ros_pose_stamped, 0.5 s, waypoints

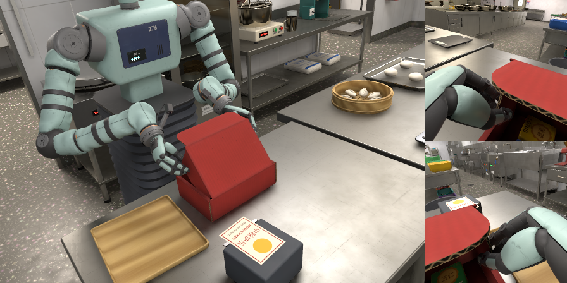R 525 -165 116, 61 48 -63, 65 -76 5, 5, tips 16 27 105, 19 48 107, 4 42 105. L 519 48 116, 62 -46 -64, -62 -78 -3, 7, tips 16 -32 105, 18 -55 107, 4 -49 106. Base. Camera 1165 -509 591, -72 49 -49, 61 79 -10
right_pose: {position: {x: 0.5250, y: -0.1648, z: 0.1155}, orientation: {x: -0.845, y: -0.320, z: -0.409, w: 0.128}}
right_gripper: {position: 0.0049}
right_thumb: {thumb_x: 0.0165, thumb_y: 0.0273, thumb_z: 0.1050}
right_index: {index_x: 0.0193, index_y: 0.0476, index_z: 0.1069}
right_middle: {middle_x: 0.0041, middle_y: 0.0421, middle_z: 0.1046}
left_pose: {position: {x: 0.5195, y: 0.0484, z: 0.1159}, orientation: {x: 0.852, y: -0.305, z: 0.407, w: 0.125}}
left_gripper: {position: 0.0075}
left_thumb: {thumb_x: 0.0160, thumb_y: -0.0322, thumb_z: 0.1045}
left_index: {index_x: 0.0177, index_y: -0.0554, index_z: 0.1069}
left_middle: {middle_x: 0.0038, middle_y: -0.0492, middle_z: 0.1059}
base: {forward: 0.0000, left: 0.0000, turn_left: 0.000}

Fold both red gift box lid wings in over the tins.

right_pose: {position: {x: 0.5258, y: -0.1638, z: 0.1117}, orientation: {x: -0.846, y: -0.325, z: -0.400, w: 0.135}}
right_gripper: {position: 0.0000}
right_thumb: {thumb_x: 0.0144, thumb_y: 0.0377, thumb_z: 0.1029}
right_index: {index_x: 0.0178, index_y: 0.0372, index_z: 0.1039}
right_middle: {middle_x: 0.0031, middle_y: 0.0401, middle_z: 0.1037}
left_pose: {position: {x: 0.5203, y: 0.0474, z: 0.1143}, orientation: {x: 0.853, y: -0.307, z: 0.402, w: 0.128}}
left_gripper: {position: 0.0511}
left_thumb: {thumb_x: 0.0132, thumb_y: -0.0085, thumb_z: 0.1046}
left_index: {index_x: 0.0176, index_y: -0.0740, index_z: 0.1042}
left_middle: {middle_x: 0.0037, middle_y: -0.0712, middle_z: 0.1049}
